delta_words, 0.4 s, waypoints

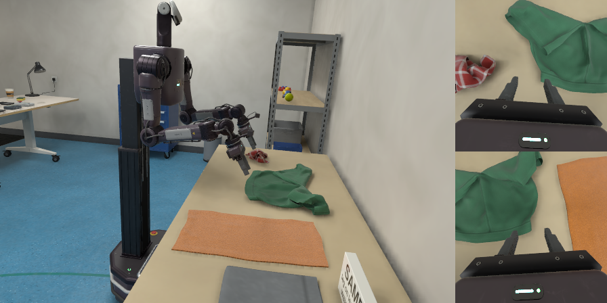R 112 470 1272, 49 87 -8, -15 0 -99, 55. L 174 468 1660, 48 87 -6, -13 0 -99, 55. Base. Camera 1417, 2 29 96, 100 -6 0

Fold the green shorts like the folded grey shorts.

R left 39 down 19 away 3 tipaway 1 ccw 1 tipleft 3 L left 39 down 20 near 6 tipleft 3 B500500500
